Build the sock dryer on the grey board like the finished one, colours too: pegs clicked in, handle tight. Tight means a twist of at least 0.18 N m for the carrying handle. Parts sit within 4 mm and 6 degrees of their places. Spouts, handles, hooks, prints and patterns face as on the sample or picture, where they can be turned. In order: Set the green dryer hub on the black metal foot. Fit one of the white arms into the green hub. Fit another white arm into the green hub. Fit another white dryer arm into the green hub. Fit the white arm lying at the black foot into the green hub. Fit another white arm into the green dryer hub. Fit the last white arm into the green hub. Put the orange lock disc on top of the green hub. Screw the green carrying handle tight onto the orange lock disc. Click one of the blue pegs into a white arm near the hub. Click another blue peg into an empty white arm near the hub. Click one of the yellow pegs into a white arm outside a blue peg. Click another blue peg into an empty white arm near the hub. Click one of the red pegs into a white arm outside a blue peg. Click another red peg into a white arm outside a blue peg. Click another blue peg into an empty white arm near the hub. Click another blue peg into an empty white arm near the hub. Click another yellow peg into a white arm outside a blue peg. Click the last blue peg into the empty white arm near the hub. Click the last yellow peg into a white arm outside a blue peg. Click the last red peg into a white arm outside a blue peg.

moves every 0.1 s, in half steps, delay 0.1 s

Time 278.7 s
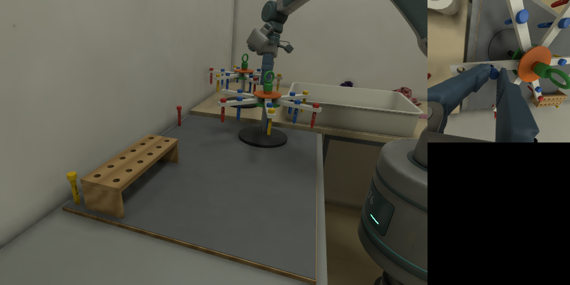C524 R550563508490595471466469411017e602466452

R501526497
R501518497
R502514496
R502520496
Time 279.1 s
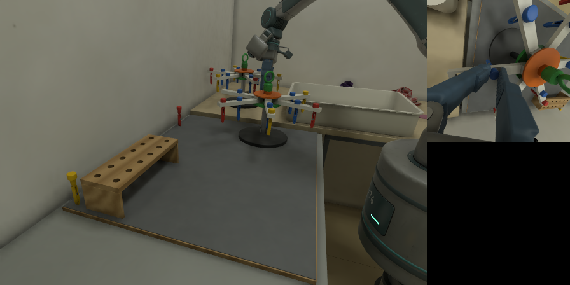C524 R549566509490595471467470411017e602467453

hold
R501516495
R501504495
R501492495
R501488495
